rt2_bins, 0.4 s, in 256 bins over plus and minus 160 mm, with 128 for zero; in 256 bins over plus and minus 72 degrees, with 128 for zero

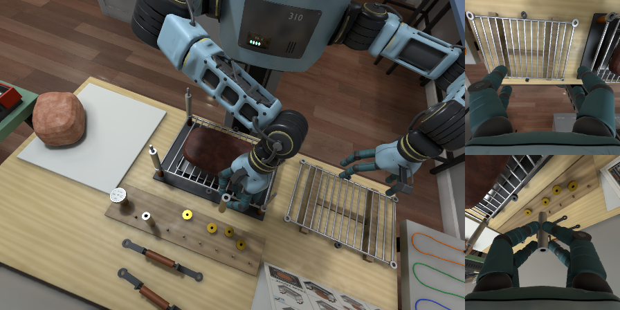R 550 -42 224, 22 -26 -94, 77 64 0, 2, tips 19 -11 129, 19 7 128, -19 16 131, -19 -15 131. L 452 291 254, 1 -1 -100, -20 -98 1, 105, tips 18 61 131, 19 -61 131, -19 -61 131, -19 61 131. Base. Camera 741 -85 744, -50 5 -87, -13 98 13

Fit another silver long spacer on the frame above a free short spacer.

0 105 182 168 128 128 146 252 128 128 128 128 128 128 128 128 128 128 128 128 128 128 128 128 128 128 15 128 128 128 128 128 128 128 128 128 128 128 128 128 128 128
